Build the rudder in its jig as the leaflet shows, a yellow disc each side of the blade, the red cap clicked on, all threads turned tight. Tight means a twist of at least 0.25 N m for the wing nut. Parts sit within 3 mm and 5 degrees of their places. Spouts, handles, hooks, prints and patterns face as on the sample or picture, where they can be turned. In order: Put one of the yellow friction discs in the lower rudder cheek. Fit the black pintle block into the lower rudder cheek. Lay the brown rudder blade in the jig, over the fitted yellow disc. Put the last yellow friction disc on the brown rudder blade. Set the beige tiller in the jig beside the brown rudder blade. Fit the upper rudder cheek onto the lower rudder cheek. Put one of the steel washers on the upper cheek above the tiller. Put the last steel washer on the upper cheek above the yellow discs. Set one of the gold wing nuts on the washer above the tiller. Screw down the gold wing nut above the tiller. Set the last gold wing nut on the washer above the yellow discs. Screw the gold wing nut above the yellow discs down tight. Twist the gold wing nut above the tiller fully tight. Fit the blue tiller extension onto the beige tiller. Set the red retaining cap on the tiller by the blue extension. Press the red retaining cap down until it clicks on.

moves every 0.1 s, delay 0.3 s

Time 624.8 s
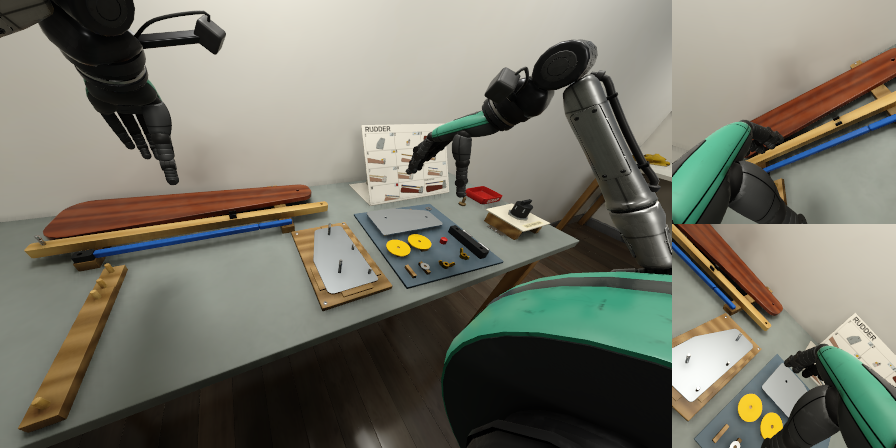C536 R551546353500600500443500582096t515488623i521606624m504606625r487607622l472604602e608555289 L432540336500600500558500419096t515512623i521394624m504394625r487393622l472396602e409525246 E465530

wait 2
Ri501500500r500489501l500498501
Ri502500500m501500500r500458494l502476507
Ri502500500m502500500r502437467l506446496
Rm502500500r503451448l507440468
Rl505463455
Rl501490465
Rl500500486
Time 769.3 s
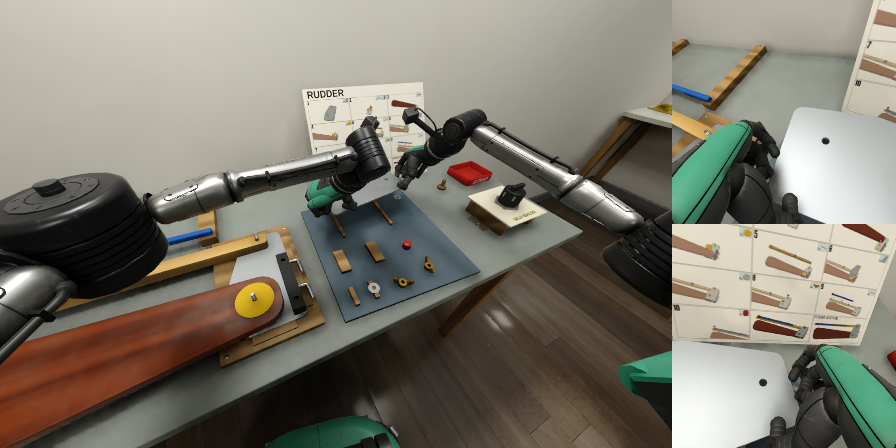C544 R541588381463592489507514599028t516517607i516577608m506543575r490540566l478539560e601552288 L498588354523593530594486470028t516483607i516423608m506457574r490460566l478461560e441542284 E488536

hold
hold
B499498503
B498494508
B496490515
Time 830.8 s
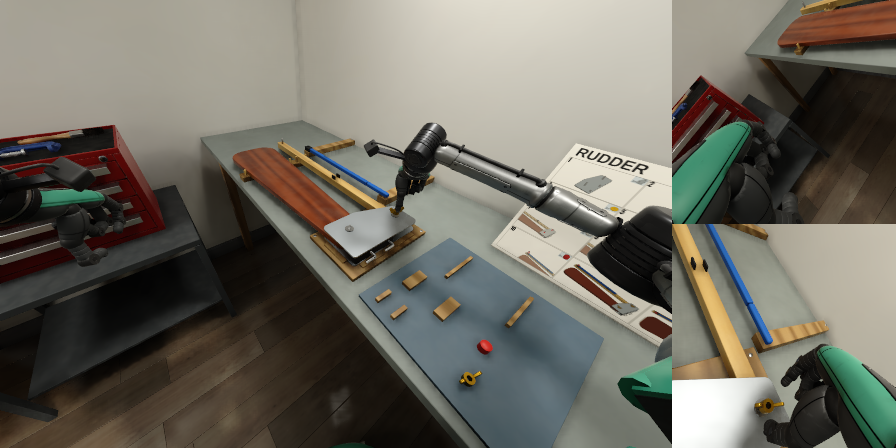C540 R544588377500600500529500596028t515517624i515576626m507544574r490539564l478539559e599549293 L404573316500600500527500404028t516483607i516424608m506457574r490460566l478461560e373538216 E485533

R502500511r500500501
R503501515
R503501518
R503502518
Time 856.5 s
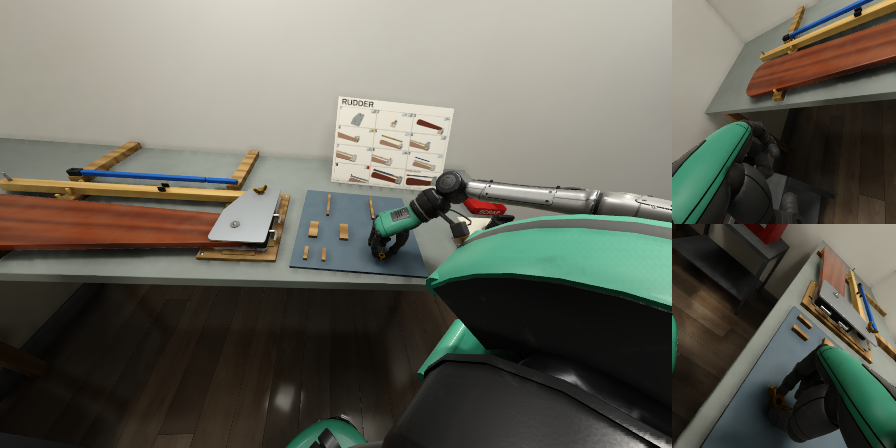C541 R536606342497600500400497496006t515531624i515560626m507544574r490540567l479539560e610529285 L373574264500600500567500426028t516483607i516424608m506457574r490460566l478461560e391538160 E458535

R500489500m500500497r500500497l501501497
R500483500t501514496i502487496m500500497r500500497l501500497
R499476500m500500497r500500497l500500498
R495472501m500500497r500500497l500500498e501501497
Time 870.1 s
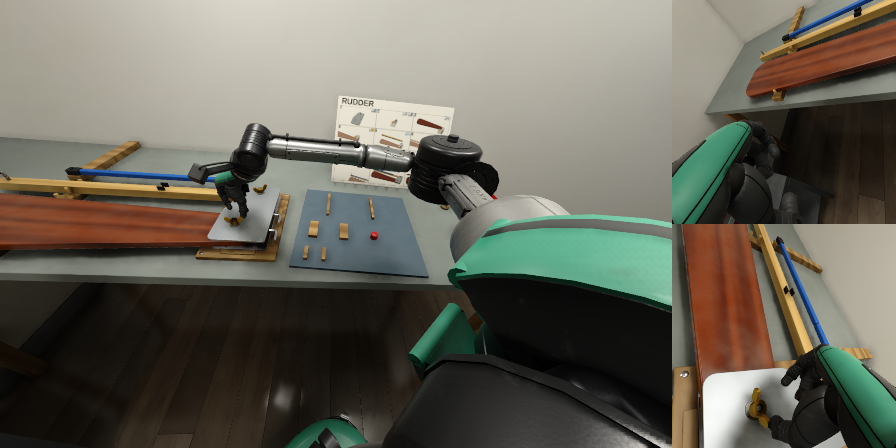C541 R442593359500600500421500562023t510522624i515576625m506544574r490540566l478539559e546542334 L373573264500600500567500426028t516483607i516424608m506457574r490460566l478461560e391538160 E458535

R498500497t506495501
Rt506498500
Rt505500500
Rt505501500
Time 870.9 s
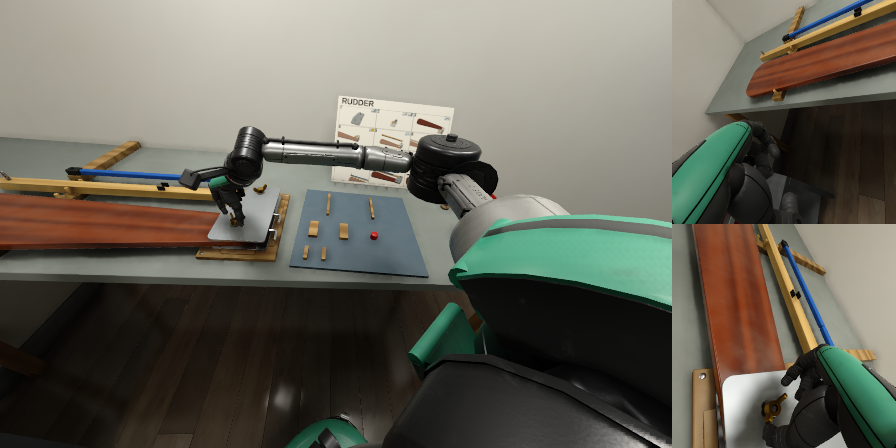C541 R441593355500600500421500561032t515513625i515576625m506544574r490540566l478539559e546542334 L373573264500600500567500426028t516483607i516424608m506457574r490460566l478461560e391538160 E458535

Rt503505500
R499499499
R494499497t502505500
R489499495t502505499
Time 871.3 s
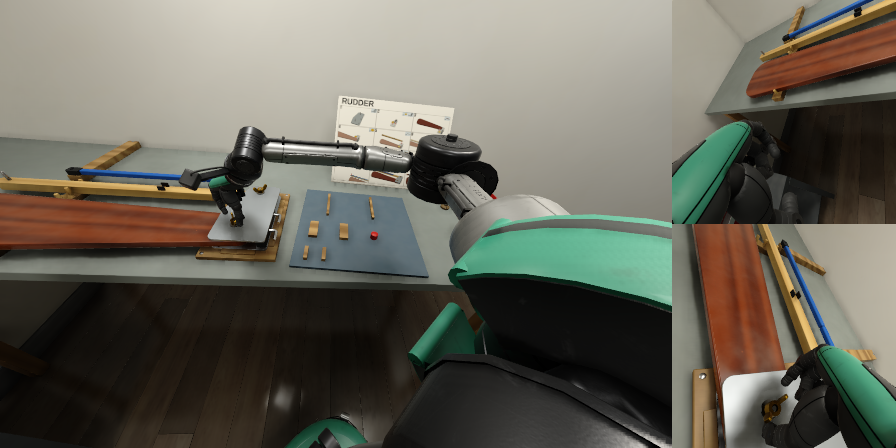C541 R441593355500600500421500561031t516514625i515576625m506544574r490540566l478539559e546542334 L373573264500600500567500426028t516483607i516424608m506457574r490460566l478461560e391538160 E458535

R486500497t501505499
R485500500t501505499
R487499505
R489499508t501505500
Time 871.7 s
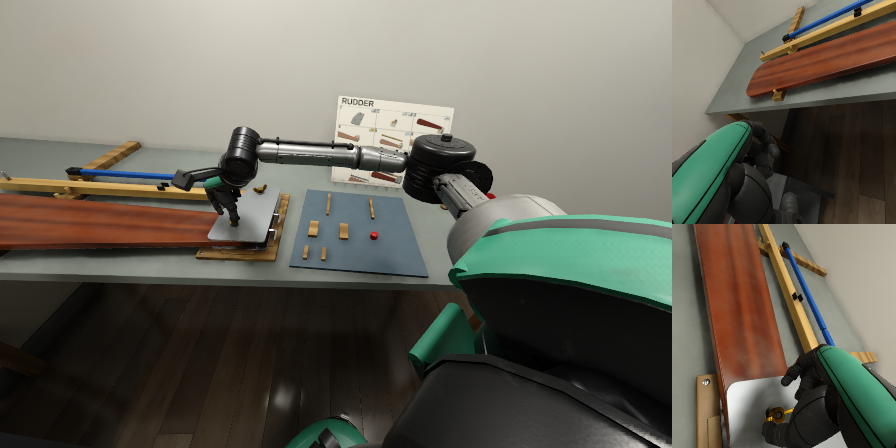C541 R438593353500600500421500561029t516516624i515576625m506544574r490540566l478539559e544542334 L373573264500600500567500426028t516483607i516424608m506457574r490460566l478461560e391538160 E458535

R492500511t501506500
R496500514
R501500515
R505500514t498505499
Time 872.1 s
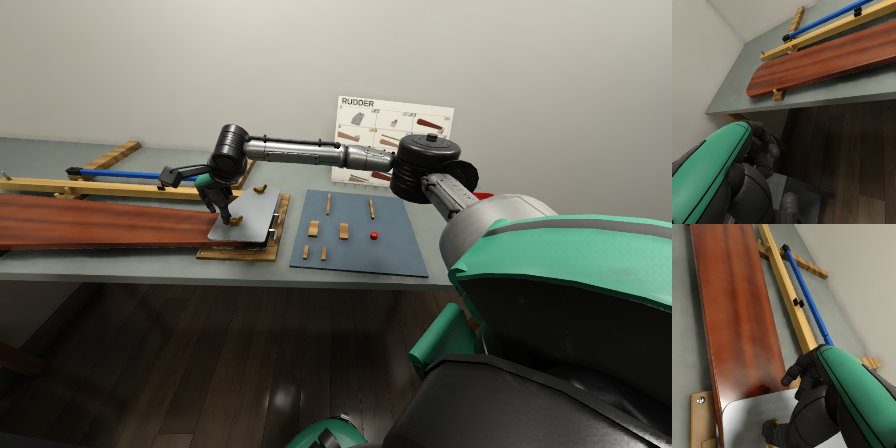C541 R433593356500600500421500561029t516515624i515576625m506544574r490540566l478539559e538542334 L373573264500600500567500426028t516483607i516424608m506457574r490460566l478461560e391538160 E458535

R509500512
R513500509t496503500
R515501505t495501500
R516501501t494498500
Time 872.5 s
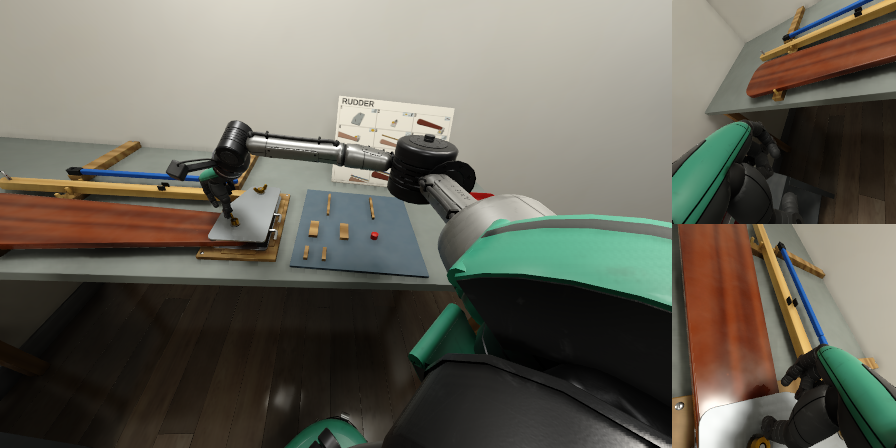C541 R433593361500600500421500561025t519520624i515576625m506544574r490540566l478539559e537543334 L373573264500600500567500426028t516483607i516424608m506457574r490460566l478461560e391538160 E458535

R515501496t494496500
R514501493t495494500e512496500
R510501489t497492501
R506501486t499491501
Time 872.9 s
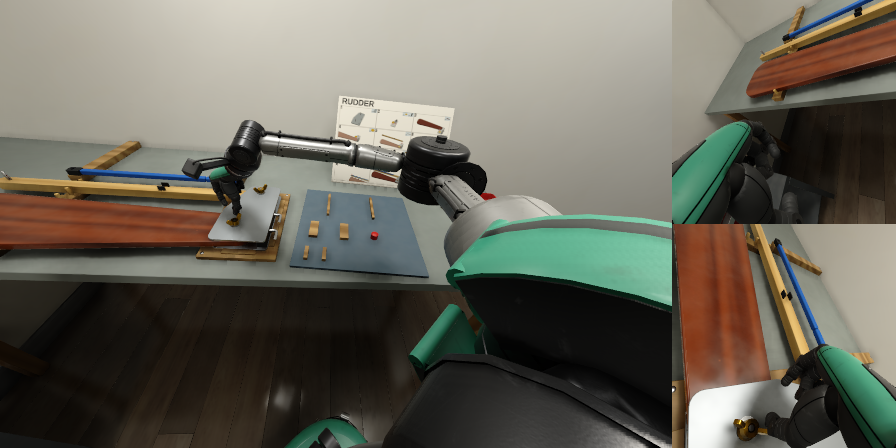C541 R439593363500600500421500562021t516524624i515576625m506544574r490540566l478539559e542543334 L373573264500600500567500426028t516483607i516424608m506457574r490460566l478461560e391538160 E458535

R501501485t501492501
R496500486t502493501
R492499488t504495500
R489500490
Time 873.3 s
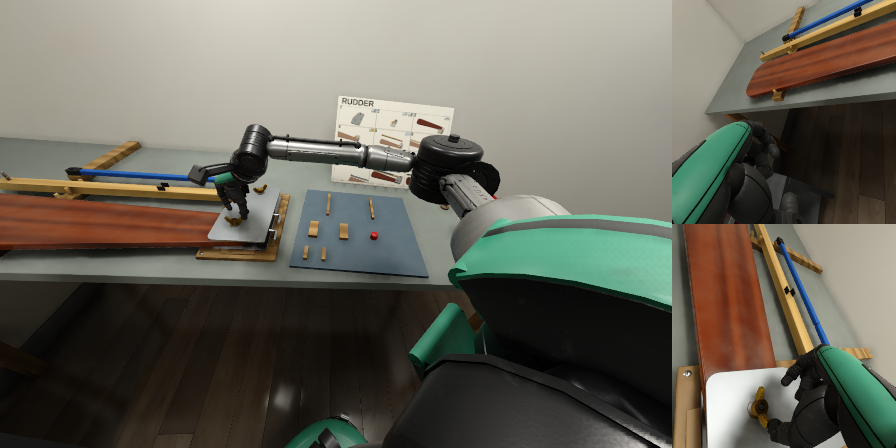C541 R442593358500600500421500561026t511519624i515576625m506544574r490540566l478539559e547542334 L373573264500600500567500426028t516483607i516424608m506457574r490460566l478461560e391538160 E458535

R487500494t505498500
R486499498t506500501
R487499503
R489499507t506504500
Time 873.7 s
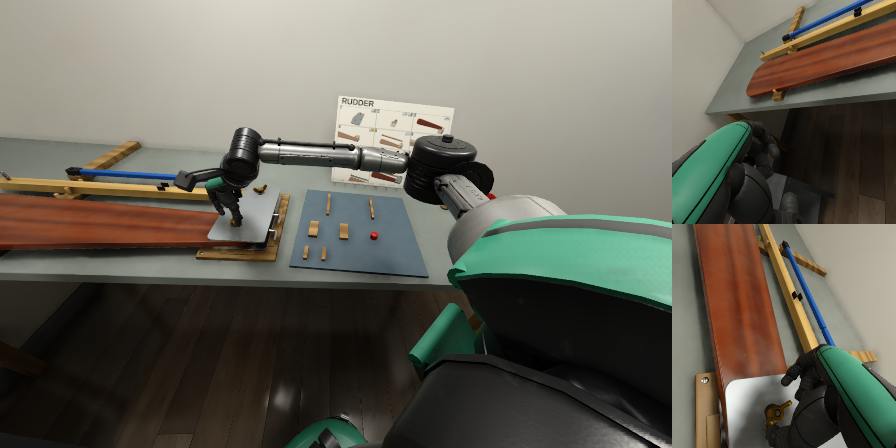C541 R439594353500600500421500561031t511513624i515576625m506544574r490540566l478539559e544542334 L373573264500600500567500426028t516483607i516424608m506457574r490460566l478461560e391538160 E458535

R492500510t506507500
R494500511t505510500
R497499509t503513500
Rt501513499
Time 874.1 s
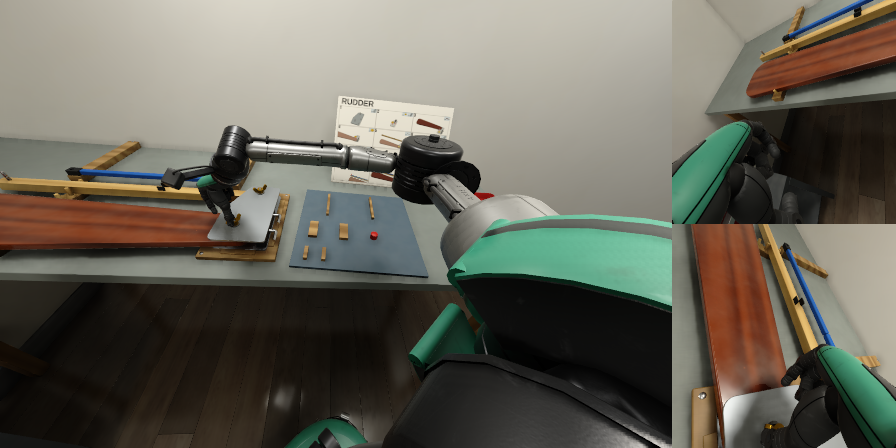C541 R434594355500600500421500561036t514508625i515576625m506544574r490540566l478539559e539543334 L373573264500600500567500426028t516483607i516424608m506457574r490460566l478461560e391538160 E458535

Rt499512499
Rt497511499
Rt496508499
Rt496506499
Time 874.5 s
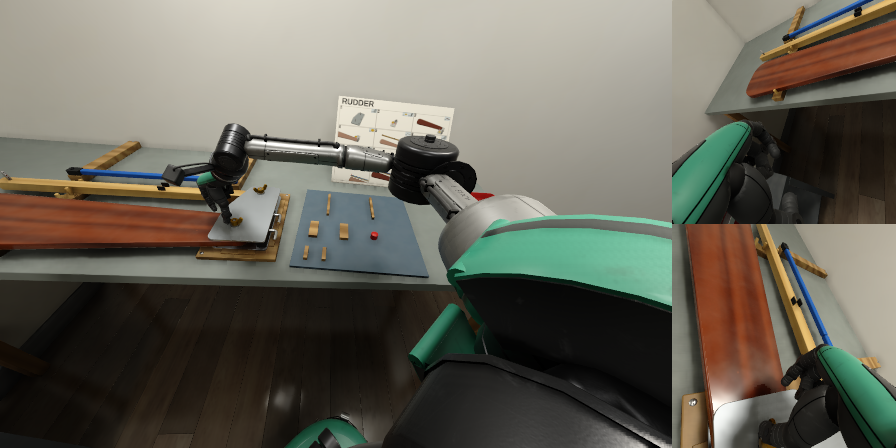C541 R433594357500600500421500561030t520515625i515576625m506544574r490540566l478539559e538543334 L373573264500600500567500426028t516483607i516424608m506457574r490460566l478461560e391538160 E458535

Rt496505499
Rt496503499
R500499502t496502499
Rt496501499
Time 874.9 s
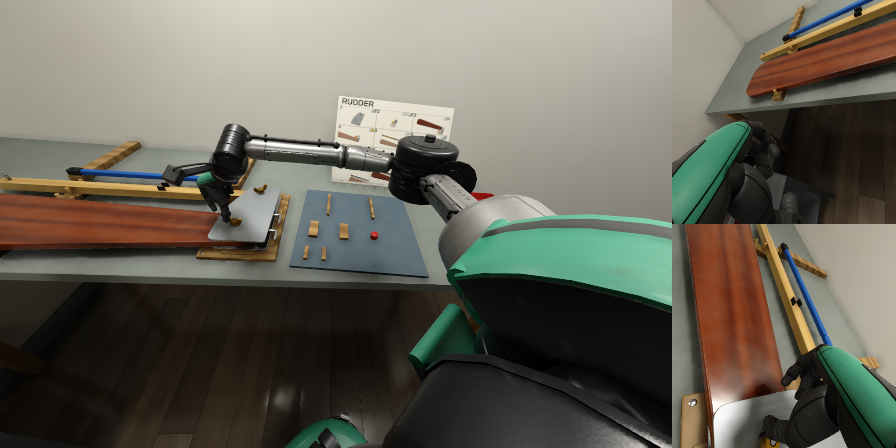C541 R433594357500600500421500561024t518520624i515576625m506544574r490540566l478539559e538543334 L373573264500600500567500426028t516483607i516424608m506457574r490460566l478461560e391538160 E458535

R500499503
R501499506t496501500
R501499508t496501500
R502499509t496500500
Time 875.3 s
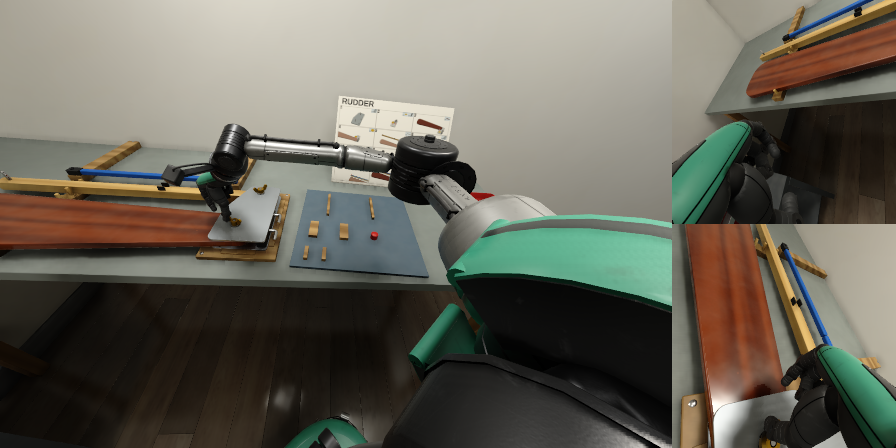C541 R433594357500600500421500561025t516520624i515576625m506544574r490540566l478539559e538543334 L373573264500600500567500426028t516483607i516424608m506457574r490460566l478461560e391538160 E458535

R503499508
hold
Rt495501500
R502500503
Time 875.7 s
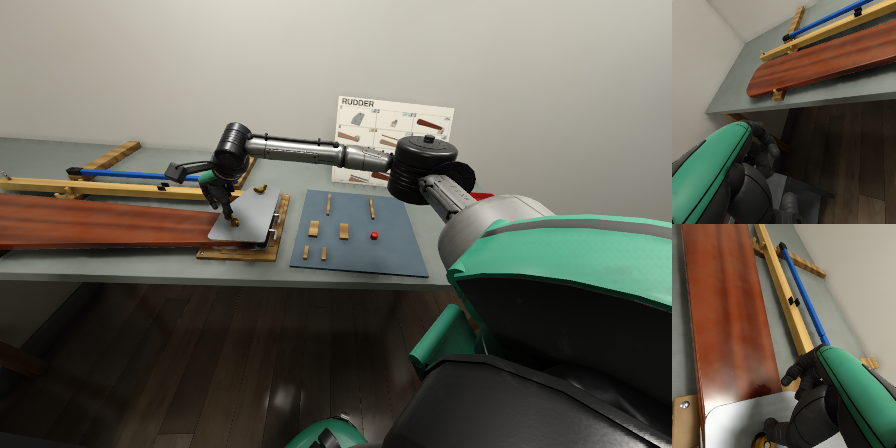C541 R433594359500600500421500561026t516518624i515576625m506544574r490540566l478539559e537543334 L373573264500600500567500426028t516483607i516424608m506457574r490460566l478461560e391538160 E458535

Rt495500500
R503500504
R504500505
R506500507t494500499
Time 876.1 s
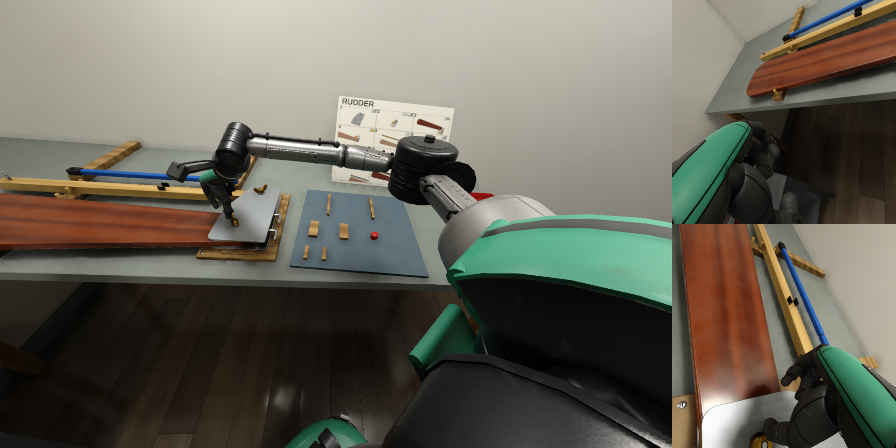C541 R433593360500600500421500561027t516518625i515576625m506544574r490540566l478539559e538543334 L373573264500600500567500426028t516483607i516424608m506457574r490460566l478461560e391538161 E458535

R507500507
R507500507
Rt492500500
Rt491499500
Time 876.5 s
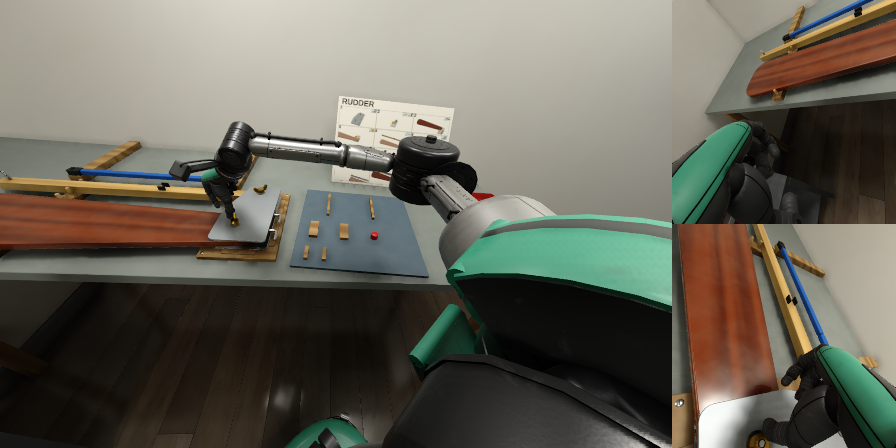C541 R434593361500600500421500561027t517518624i515576625m506544574r490540566l478539559e538543334 L373573264500600500567500426028t516483607i516424608m506457574r490460566l478461560e391538161 E458535

Rt490499500
Rt491497499
Rt492497499
Rt492496499
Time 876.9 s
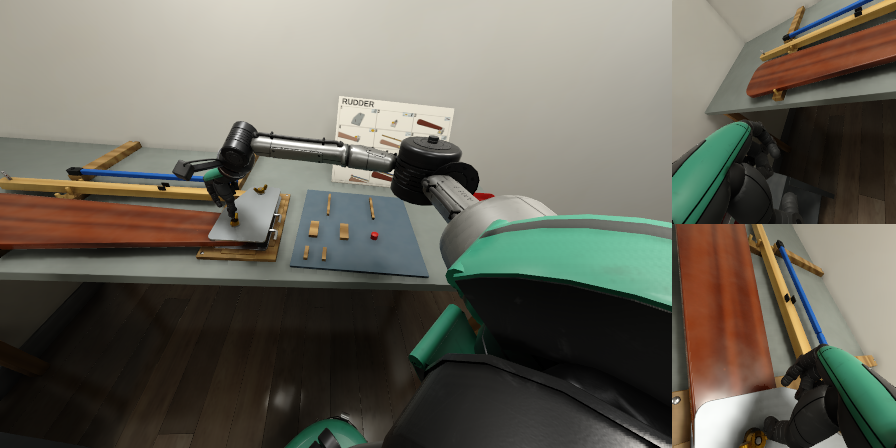C541 R435593362500600500421500562025t516520624i515576625m506544574r490540566l478539559e539543334 L373573264500600500567500426028t516483607i516424608m506457574r490460566l478461560e391538160 E458535

hold
Rt494495500
R505500503t494494500
R507500504
R509500504t494493500
R510500504t493492500
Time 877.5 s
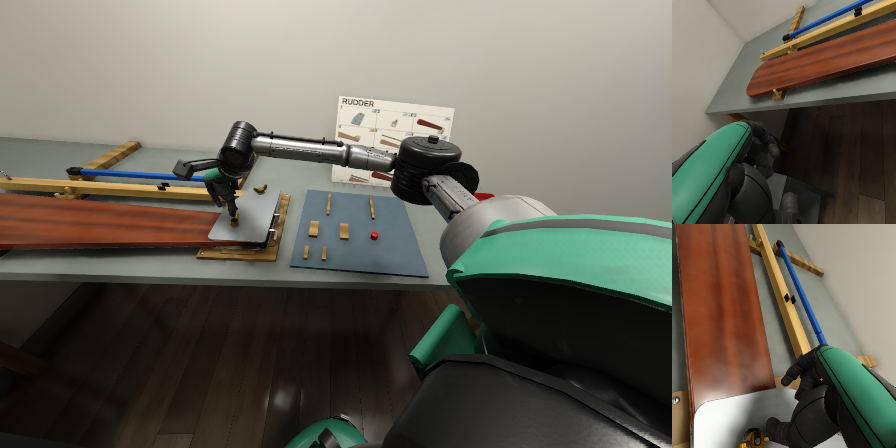C541 R435593362500600500421500561025t514520624i515576625m506544574r490540566l478539559e539543334 L373573264500600500567500426028t516483607i516424608m506457574r490460566l478461560e391538160 E458535

R509501504t492490500
Rt491488500
Rt490486500
Rt489485500
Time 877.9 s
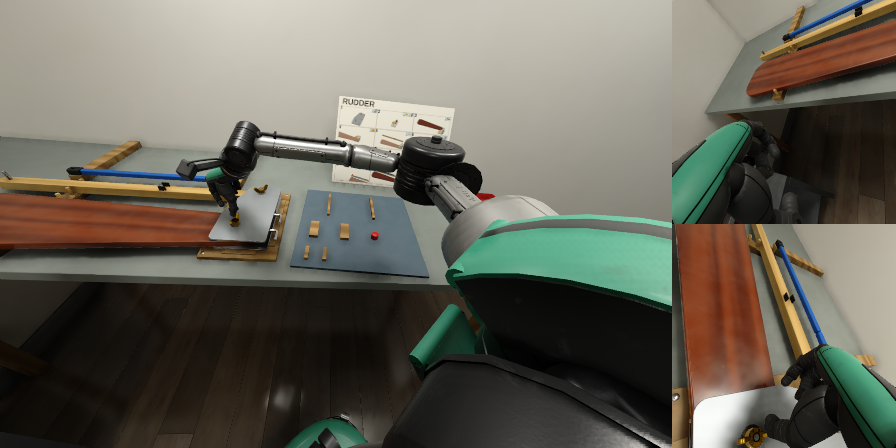C541 R436593362500600500421500561023t516522624i515576625m506544574r490540566l478539559e541543334 L373574264500600500567500426028t516483607i516424608m506457574r490460566l478461560e391538160 E458535

Rt489484500
R506501503t488483500
R504501503t488482500
R501501501t488481499e497496500
R497501499t488481499
R496499498t489482498
R496495498t492484499
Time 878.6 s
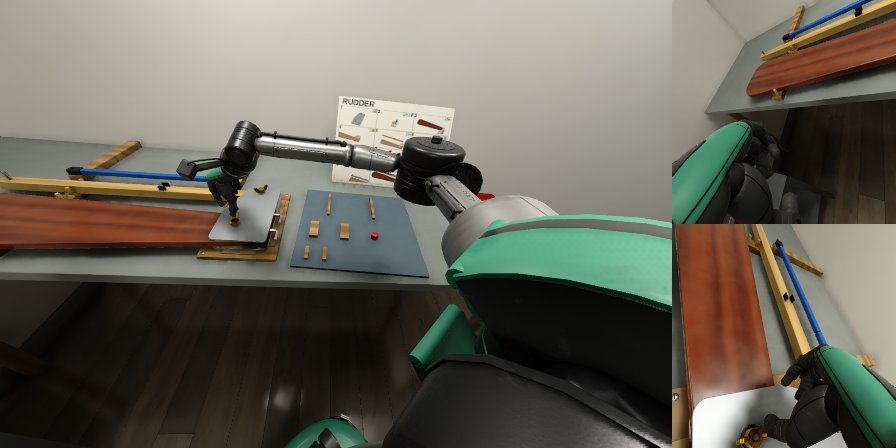C541 R436593362499600500421500562023t517521624i515576625m506544574r490540566l478539559e541543334 L373574264500600500567500426028t516483607i516424608m506457574r490460566l478461560e391538160 E458535

R497489499t495485499
R499482500t498488499
R508480496t500492499
R527481482t505506501
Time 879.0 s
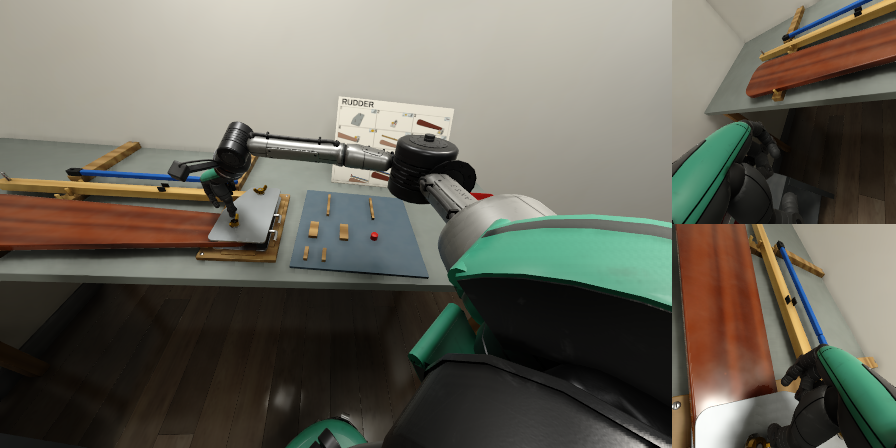C541 R433594361500600500421500562030t509515624i515576625m506544574r490540566l478539559e537542334 L373574264500600500567500426028t516483607i516424608m506457574r490460566l478461560e391538160 E458535

R536486476t507512501
R523492485t506512501
Rt504508500
R500500500
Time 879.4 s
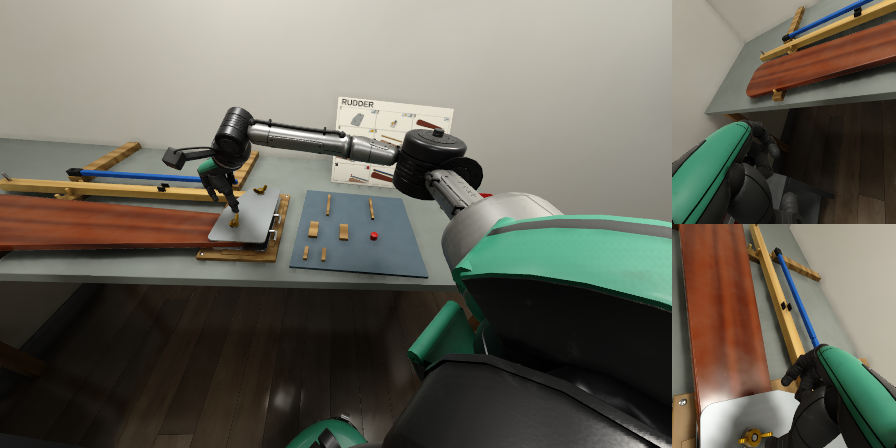C541 R435587359500600500421500561042t508503623i515576625m506544574r490540566l478539559e542540334 L373574264500600500567500426028t516483607i516424608m506457574r490460566l478461560e391538160 E458535

hold
R500501501
R500502503
R500505505
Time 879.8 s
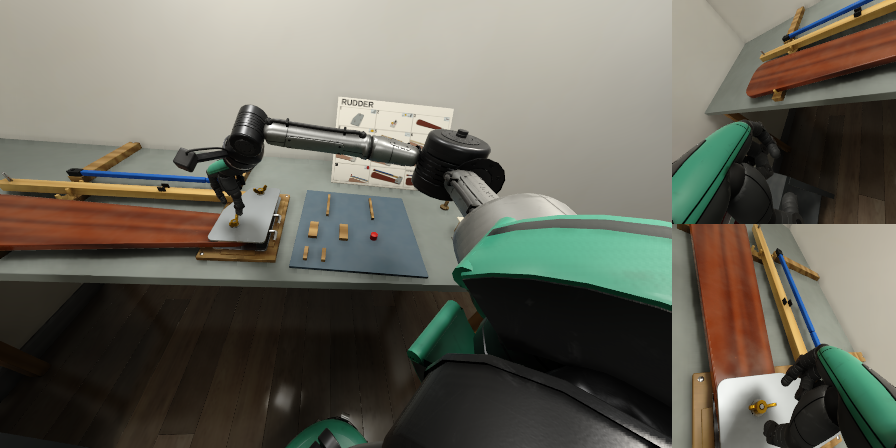C541 R443584354500600500421500561028t515517624i515576625m506544574r490540566l478539559e548540334 L373574264500600500567500426028t516483607i516424608m506457574r490460566l478461560e391538160 E458535

R499509509
R498512510
R498514509
R499513507e498502500
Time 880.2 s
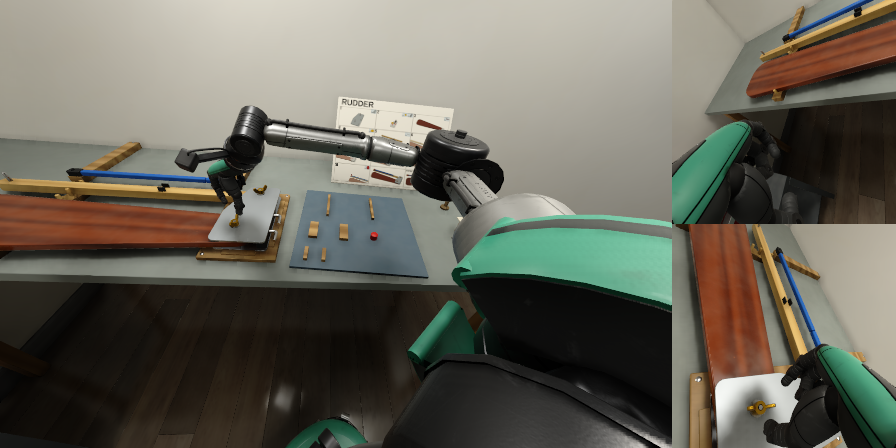C541 R442585355500600500421500561028t515517624i515576625m506544574r490540566l478539559e547540334 L373574264500600500567500426028t516483607i516424608m506457574r490460566l478461560e391538160 E458535

R499512504e499500500
R500509501
R500506500
R499503501
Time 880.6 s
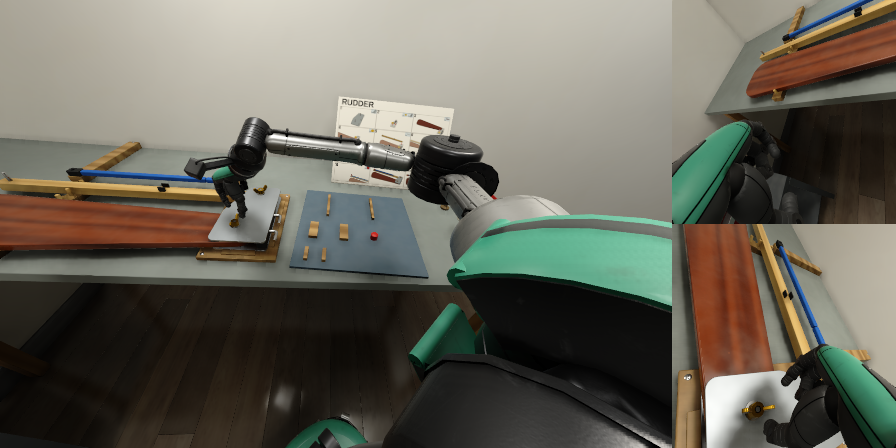C541 R442590359500600500421500561028t515517624i515576625m506544574r490540566l478539559e546542334 L373574264500600500567500426028t516483607i516424608m506457574r490460566l478461560e391538160 E458535

R498501504
R497500507
R495500507
R494500505
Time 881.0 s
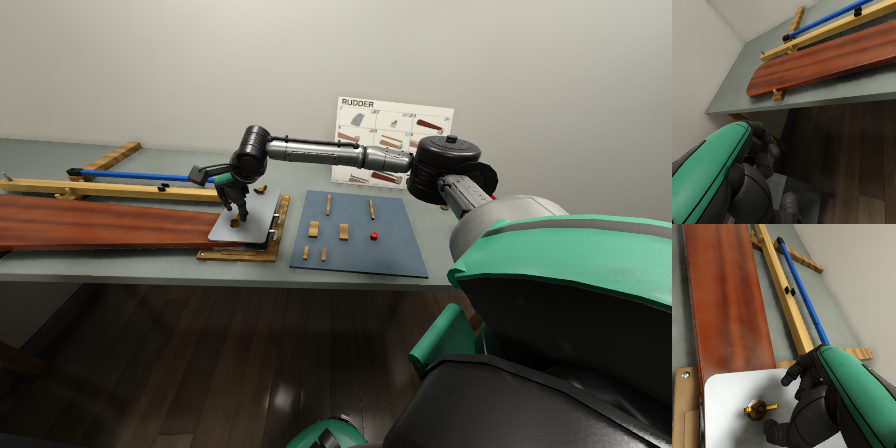C541 R441594360500600500421500561028t515517624i515576625m506544574r490540566l478539559e546542334 L373574264500600500567500426028t516483607i516424608m506457574r490460566l478461560e391538160 E458535

R494499504
R495499503
R494499502
R493499501
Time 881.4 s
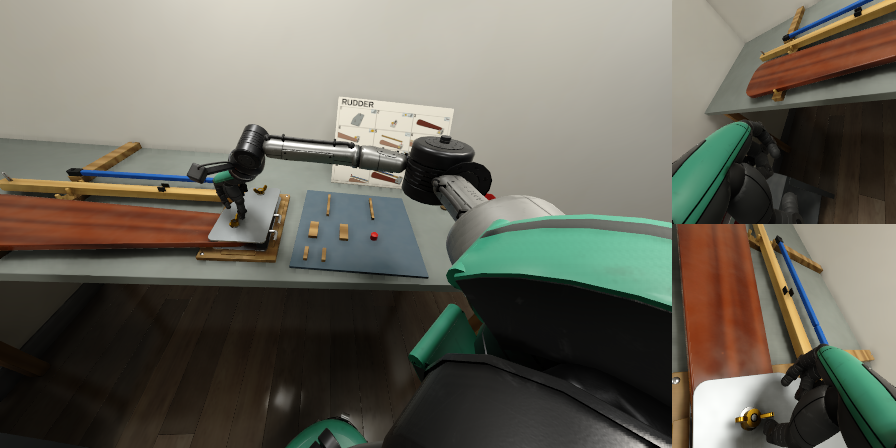C541 R439594362500600500421500561028t515517624i515576625m506544574r490540566l478539559e543543334 L373574264500600500567500426028t516483607i516424608m506457574r490460566l478461560e391538160 E458535

R492500500t501505500
R491500499t502507500
R490499496t502508500
R490499493
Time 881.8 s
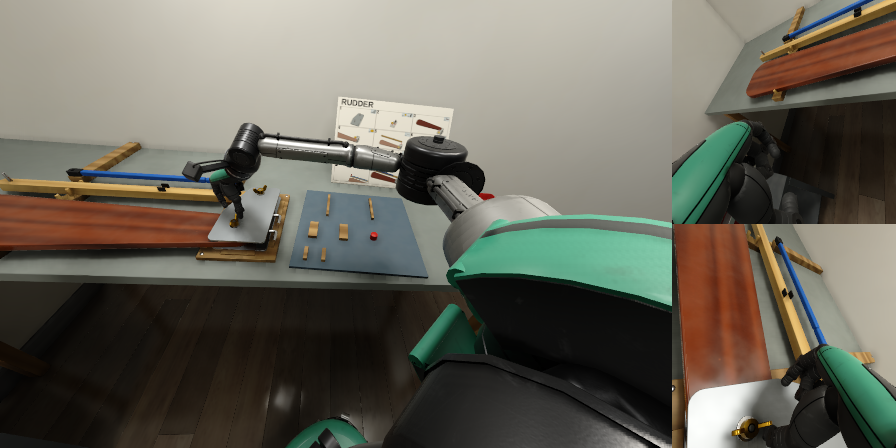C541 R437594363500600500421500561033t514512624i515576625m506544574r490540566l478539559e541543334 L373574264500600500567500426028t516483607i516424608m506457574r490460566l478461560e390538161 E458535

R491499491t503508500
R493500489
R497500487t505505500
R500500486
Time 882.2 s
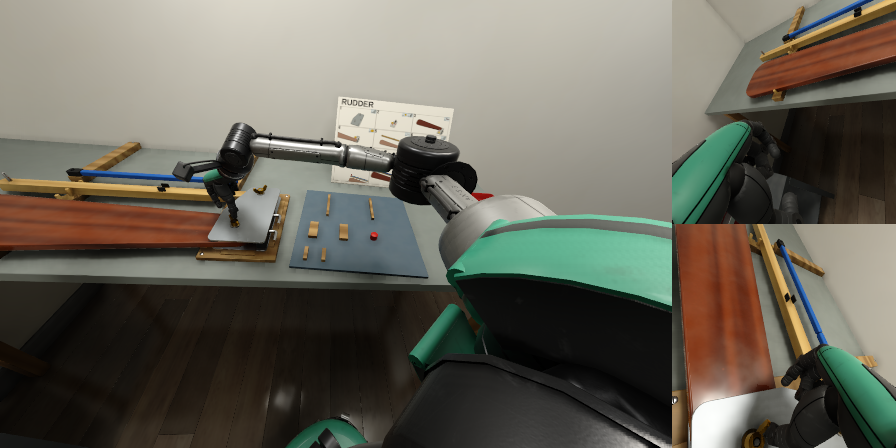C541 R433594362500600500421500561029t512516625i515576625m506544574r490540566l478539559e538543334 L373574264500600500567500426028t516483607i516424608m506457574r490460566l478461560e391538160 E458535

R503500487t505499500
R506500489t505497500
R509500490t505494500
R512501493t504492500
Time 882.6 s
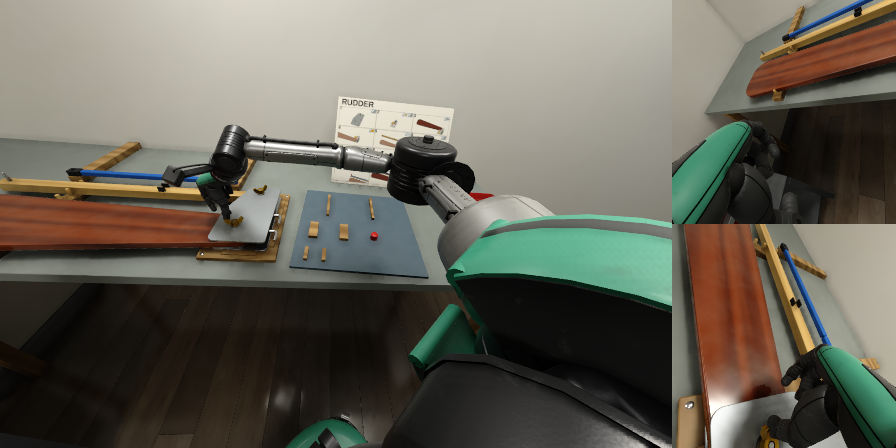C541 R432594357500600500421500561021t513523624i515576625m506544574r490540566l478539559e537543334 L373574264500600500567500426028t516483607i516424608m506457574r490460566l478461560e391538160 E458535

R513501497t502491501
R513500501t499491501
R511500505t497492501
R510500507t496494500
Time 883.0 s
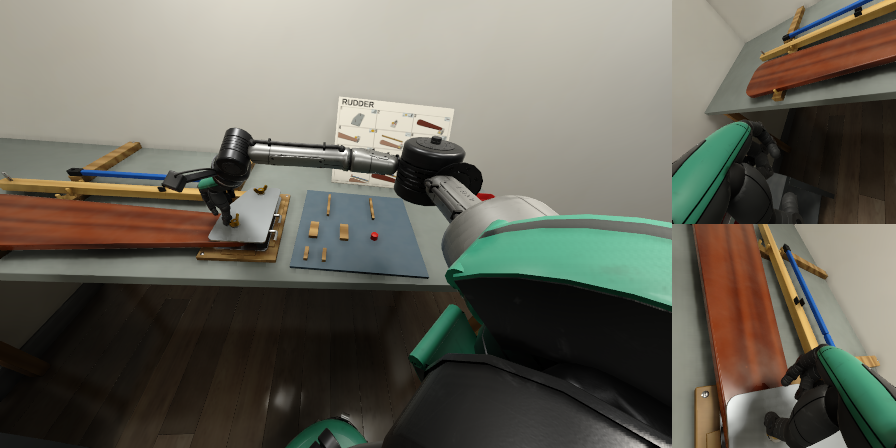C541 R436594354500600500421500561022t519523624i515576625m506544574r490540566l478539559e541543334 L373574264500600500567500426028t516483607i516424608m506457574r490460566l478461560e391538160 E458535

R508500509t495495500e506496500
R506500511t494496500
R503499513t493498500
R500499511t493500500
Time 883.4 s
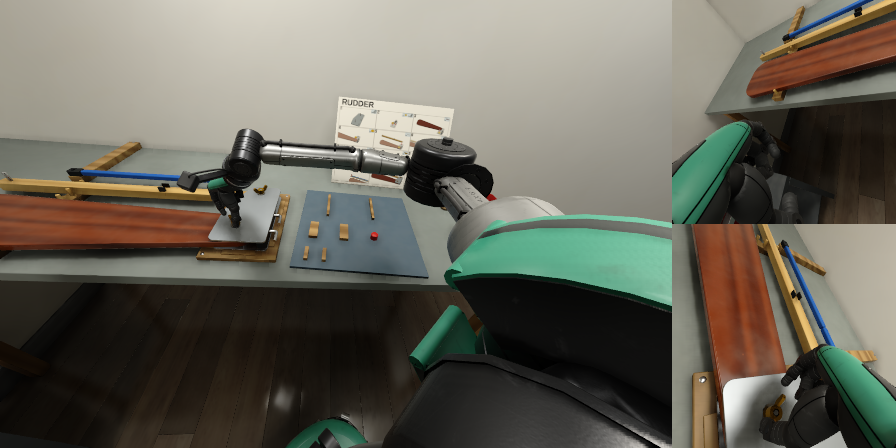C541 R440594355500600500421500561029t520516624i515576625m506544574r490540566l478539559e545543334 L373574264500600500567500426028t516483607i516424608m506457574r490460566l478461560e391538160 E458535

Rt494502500
R500499500t496504500
R502499495t497505499
R503499490t498506499
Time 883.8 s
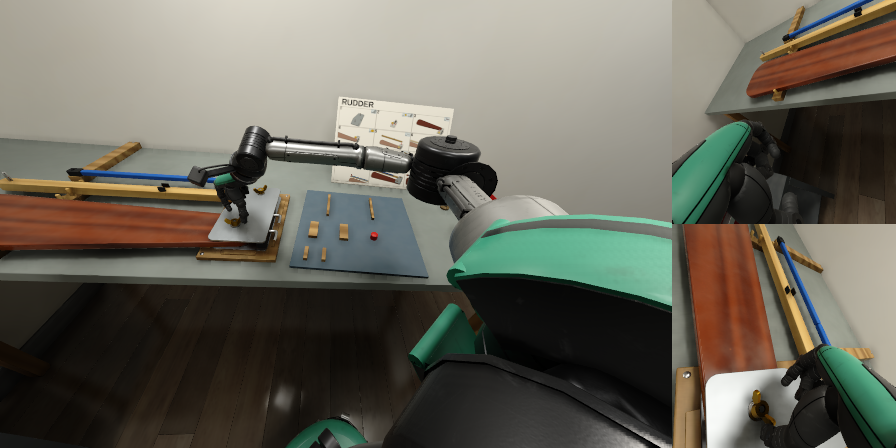C541 R441594359500600500421500562033t516512625i515576625m506544574r490540566l478539559e546542334 L373574264500600500567500426028t516483607i516424608m506457574r490460566l478461560e391538161 E458535

R503499485t500505499
R501499485t503502500
R500499492t503500501
hold
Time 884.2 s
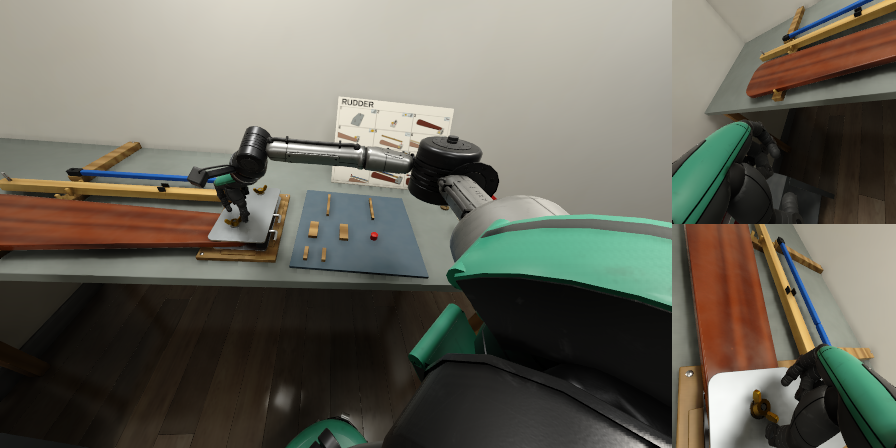C541 R442594358500600500421500562030t512515624i515576625m506544574r490540566l478539559e547542334 L373574264500600500567500426028t516483607i516424608m506457574r490460566l478461560e391538160 E458535

hold
R499501500t501500500
R498503500
R497505501
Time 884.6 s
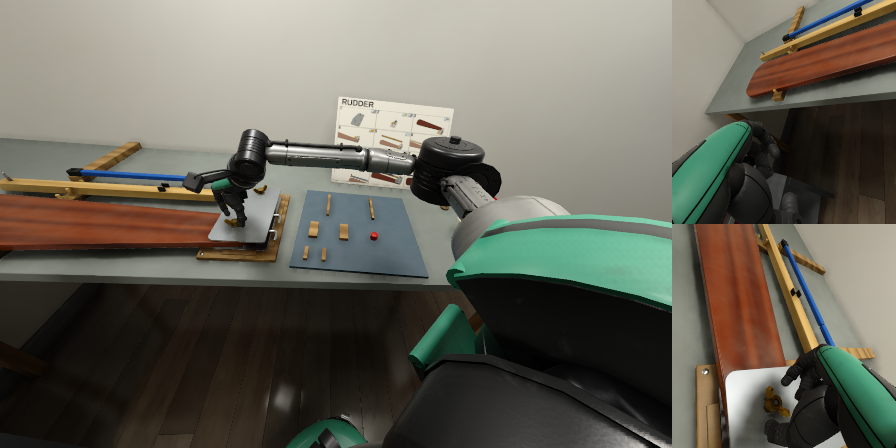C541 R442594354500600500421500561028t514517625i515576625m506544574r490540566l478539559e548542334 L373574264500600500567500426028t516483607i516424608m506457574r490460566l478461560e391538160 E458535

R497505501501500501500
R498504501
R499503500
hold
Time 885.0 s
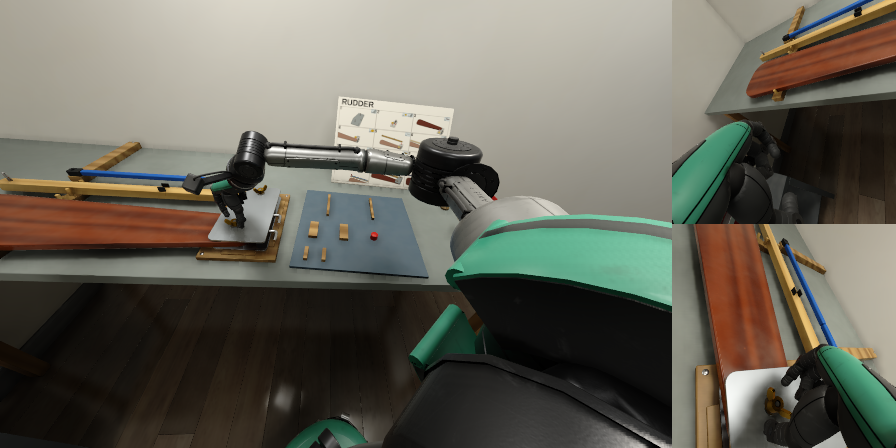C541 R441595354500600500421500561028t515517625i515576625m506544574r490540566l478539559e547543334 L373574264500600500567500426028t516483607i516424608m506457574r490460566l478461560e391538160 E458535

hold
hold
R499500501
R498500502
R497500503
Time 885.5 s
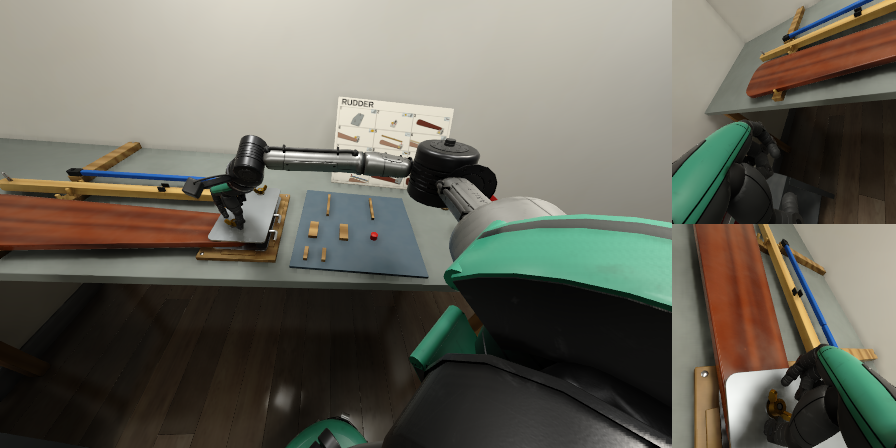C541 R441596354499600501421499561027t515517624i515576625m506544574r490540566l478539559e546544334 L373574264500600500567500426028t516483607i516424608m506457574r490460566l478461560e391538160 E458535

R497500503
R498500502
R499500501
R499500501
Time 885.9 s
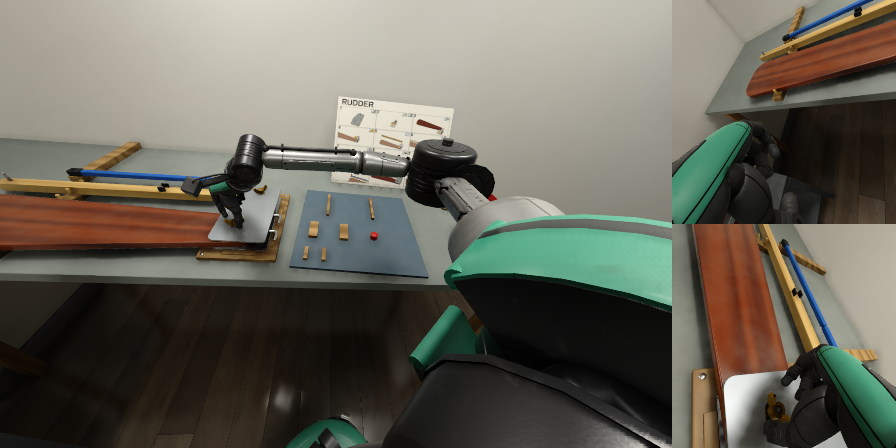C541 R440596355499600501421499561028t515517624i515576625m506544574r490540566l478539559e545544334 L373574264500600500567500426028t516483607i516424608m506457574r490460566l478461560e391538160 E458535

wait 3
R502500499
R504500497
R506500495t500501500
R509500493
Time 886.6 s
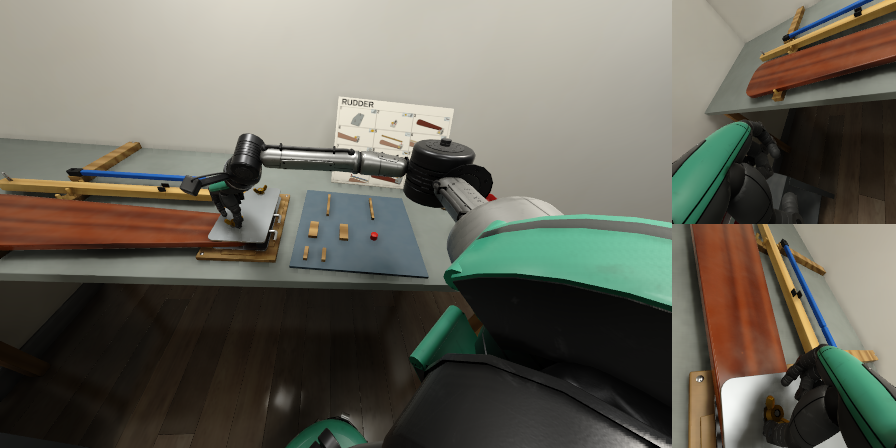C541 R439596356499600501421499561029t515516625i515576625m506544574r490540566l478539559e545544334 L373574264500600500567500426028t516483607i516424608m506457574r490460566l478461560e391538160 E458535

R510500492
R509500493
R507500495
R505500496
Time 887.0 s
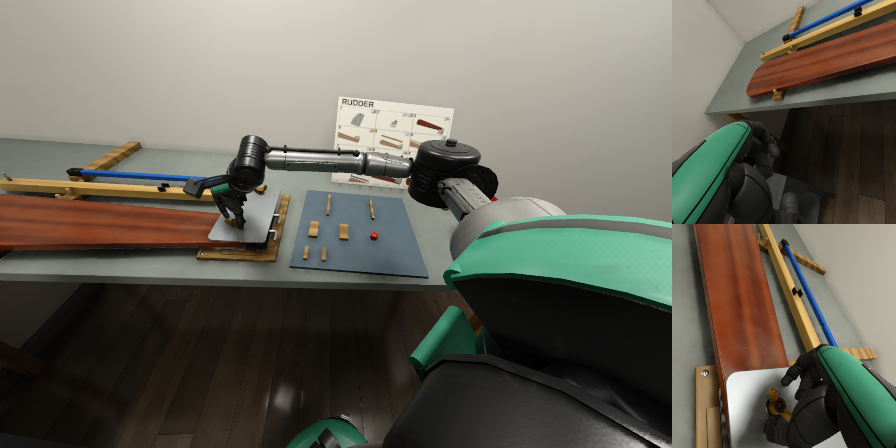C541 R441596354499600501421499561027t515518624i515576625m506544574r490540566l478539559e548544334 L373574264500600500567500426028t516483607i516424608m506457574r490460566l478461560e391538160 E458535

R503500498t500499499
hold
R501500499i500500501
Rt500499501
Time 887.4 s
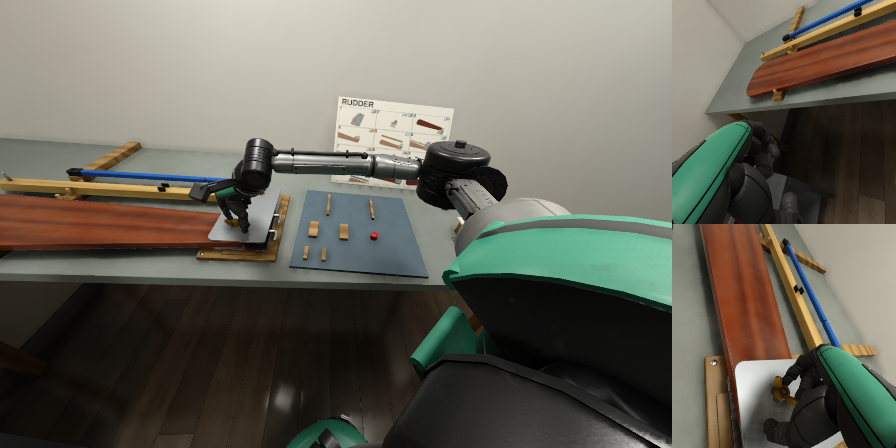C541 R445596351499600501421499561027t515518624i515576625m506544574r490540566l478539559e551544333 L373574264500600500567500426028t516483607i516424608m506457574r490460566l478461560e391538160 E458535

Rt500500501
hold
R499500500
R498500501
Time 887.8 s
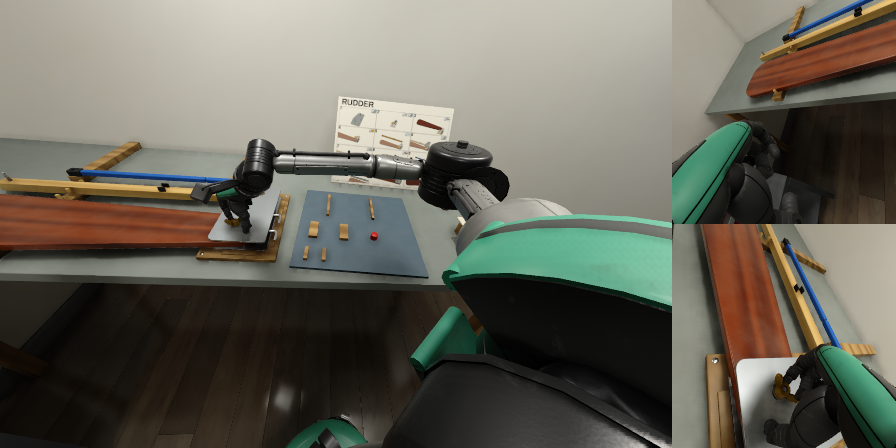C541 R445596351499600501421499561028t515517624i515577625m506544574r490540566l478539559e551544333 L373574264500600500567500426028t516483607i516424608m506457574r490460566l478461560e391538160 E458535

R497499502
R495496504
R494494506e493495501
R495494506499500499500
R496495504
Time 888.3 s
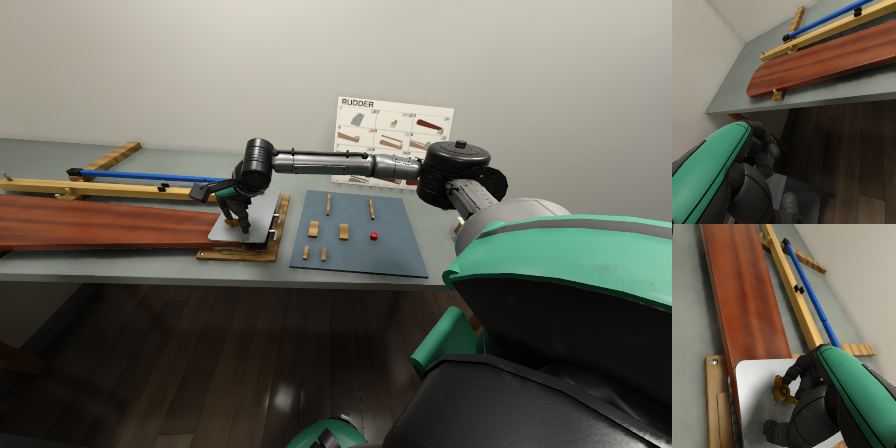C541 R445596351499600501421499561028t515517625i515577626m506544574r490540566l478539559e550544333 L373574264500600500567500426028t516483607i516424608m506457574r490460566l478461560e391538160 E458535

hold
hold
hold
R500497500
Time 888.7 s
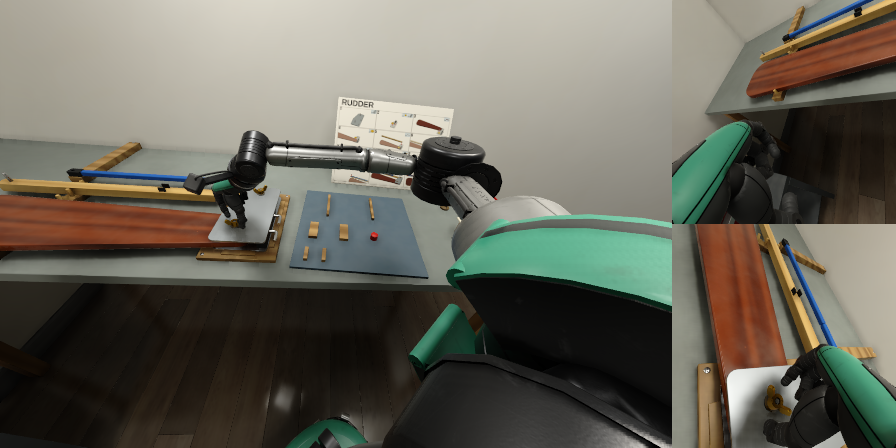C541 R443594354500600500421500561028t515517625i515577626m506544574r490540566l478539559e548542334 L373574264500600500567500426028t516483607i516424608m506457574r490460566l478461560e391538160 E458535

R500495500
R499492501
R498490503
R495490507
R491492511
